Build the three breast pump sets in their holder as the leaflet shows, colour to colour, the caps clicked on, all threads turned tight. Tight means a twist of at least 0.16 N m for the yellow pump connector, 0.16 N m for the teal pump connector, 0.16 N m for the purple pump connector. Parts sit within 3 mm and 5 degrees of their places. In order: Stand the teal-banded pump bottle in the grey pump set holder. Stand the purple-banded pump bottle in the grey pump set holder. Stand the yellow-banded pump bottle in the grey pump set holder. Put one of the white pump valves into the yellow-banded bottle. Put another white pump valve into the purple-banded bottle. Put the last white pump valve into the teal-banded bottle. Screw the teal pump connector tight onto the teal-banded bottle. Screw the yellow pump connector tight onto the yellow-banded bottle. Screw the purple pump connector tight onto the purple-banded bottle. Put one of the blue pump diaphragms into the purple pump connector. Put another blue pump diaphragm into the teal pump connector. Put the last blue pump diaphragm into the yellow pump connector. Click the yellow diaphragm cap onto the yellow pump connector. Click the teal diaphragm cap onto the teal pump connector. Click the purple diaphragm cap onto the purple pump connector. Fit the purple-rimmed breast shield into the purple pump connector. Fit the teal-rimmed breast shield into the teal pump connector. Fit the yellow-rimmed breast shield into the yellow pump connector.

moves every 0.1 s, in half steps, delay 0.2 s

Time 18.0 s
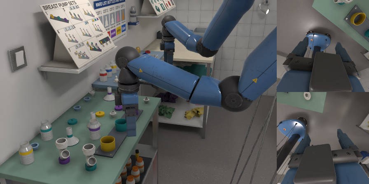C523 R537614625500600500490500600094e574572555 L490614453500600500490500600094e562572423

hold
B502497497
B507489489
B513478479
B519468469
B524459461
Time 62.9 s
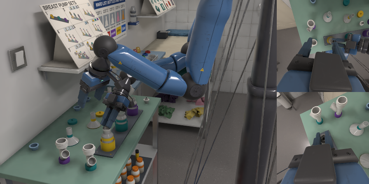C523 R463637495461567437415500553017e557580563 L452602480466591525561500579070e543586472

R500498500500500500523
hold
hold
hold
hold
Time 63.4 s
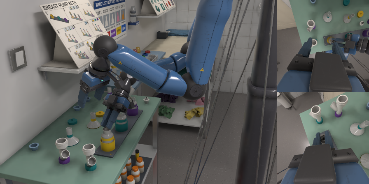C523 R463637495461567437415500553019e557580563 L452602480466591526561500579070e543586472

hold
R502500500
hold
hold
hold
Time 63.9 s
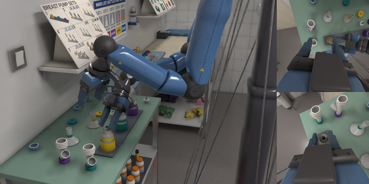C523 R463637495461567437415500553040e557580563 L452602480466591526561500579070e543586472

R501478506
R506458517500502498500
R516458548504512491500
R525468580507520486500
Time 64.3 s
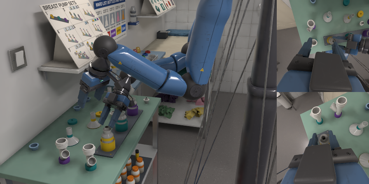C523 R463634496461567437415500553040e558580563 L452602480466591526561500579070e543586472

R531480598507524486500
R534490603507526486500
R535498605509528484500
R535504605509530484500
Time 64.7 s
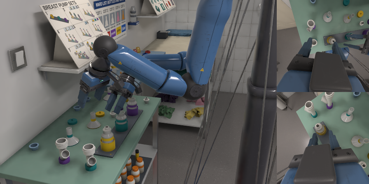C523 R469628514458574447425505566040e568584569 L452602480466591526561500579070e543586472

R535508605509530484500
R537512605508532482500
R537514607508534482500
R539516606508534482500
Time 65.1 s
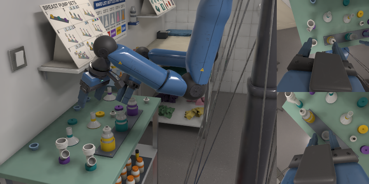C523 R477628537458582461443509581040e579586574 L452602480466591526561500579070e543586472

R539516604509534484500
R539516604509534484500
R540520604508536482500
R541522604508538482500
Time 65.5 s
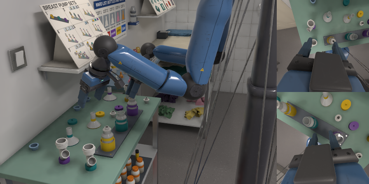C523 R486632560461589477467510594040e588587577 L452602480466591526561500579070e543586472

R540526604507538484500
R542530603507536484500
R542534601509536484500
R539536598509538486500
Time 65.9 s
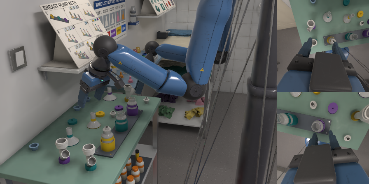C523 R496637583468594491496508600040e593587576 L452602480466591526561500579070e543586472

R536540591507536486500
R531542579505532487500
R519540551504520491500
R507536523
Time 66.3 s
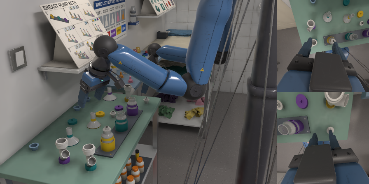C523 R504645603477597503523502597040e593587575 L452602480466591526561500579070e543586472

R501520506502502500500
R500506500
R502500500
hold
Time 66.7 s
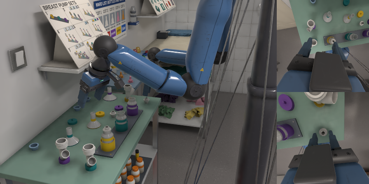C523 R506651608480598506529500596040e592587576 L452602480466591525561500579070e543586472

hold
hold
R500516500
R498532500
R498534500
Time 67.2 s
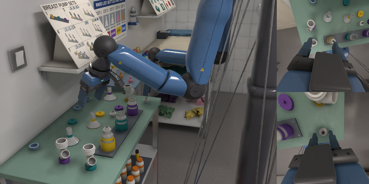C523 R506651608480598506529500596040e592587576 L452602480466591526561500579070e543586472

R500526500500500500472
R500514500
R498506500
hold
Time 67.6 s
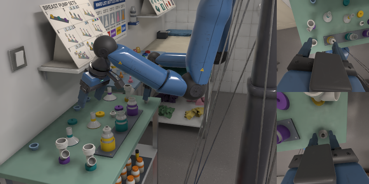C523 R506657608481598506529500596040e591587576 L452602480466591525561500579070e543586472

hold
hold
hold
hold
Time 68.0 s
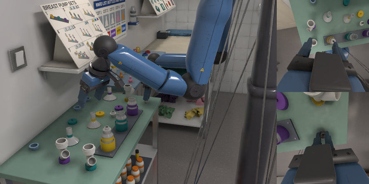C523 R506658608480598506529500596017e591587576 L452602480466591526561500579070e543586472

R500474500
R497450495
R477438478
R458434458
R448438439
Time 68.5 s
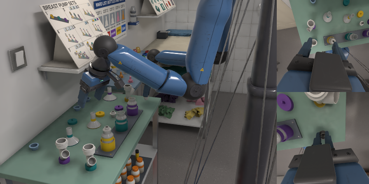C523 R505651607480598506530500596017e591587576 L452602480466591525561500579070e543586472

R449446425
R458450417
R465452413
R471458414
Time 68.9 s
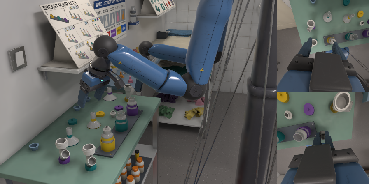C523 R494638593480598507529499596017e585587578 L452602480466591525561500580070e543586472

R475468421
R482494446
R490516473
R496516491
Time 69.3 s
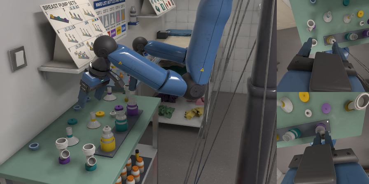C523 R487630575480598507529499596017e578586576 L452602480466591525561500580070e543586472

hold
hold
hold
hold
